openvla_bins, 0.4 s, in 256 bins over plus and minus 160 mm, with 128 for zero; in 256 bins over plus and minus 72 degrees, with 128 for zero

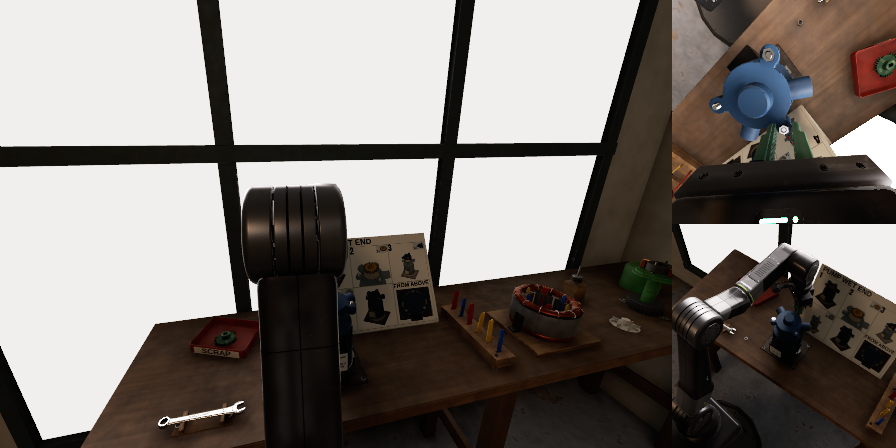R -29 155 722, 0 95 30, -93 -11 36, 21. Base. Camera 1350, 0 -95 -30

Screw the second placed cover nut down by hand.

128 128 128 128 128 128 0 128 128 128
